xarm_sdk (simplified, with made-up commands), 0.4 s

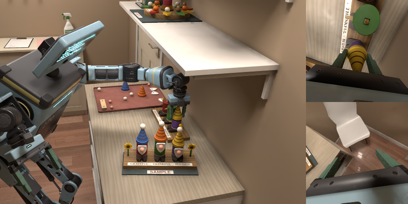R 367 -471 267, 55 -14 -82, -25 -97 0, 110. L 670 292 113, 0 -1 -100, 87 50 0, 57. Base. Camera 840 -1062 920, -20 86 -48, 97 25 5
right.set_servo_cartesian([367.4, -471.3, 267.2, 179.9, -34.8, -14.4])
right.set_gripper_position(850)
left.set_servo_cartesian([669.6, 292.3, 112.5, -179.9, 0.4, 119.9])
left.set_gripper_position(439)
base.move(0.0, 0.0, 0.0)

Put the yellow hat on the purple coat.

right.set_servo_cartesian([367.3, -471.3, 267.0, 179.9, -34.8, -14.4])
left.set_servo_cartesian([669.4, 292.1, 106.3, -179.9, 0.4, 119.8])
left.set_gripper_position(409)
base.move(-0.1, 0.1, 0.0)
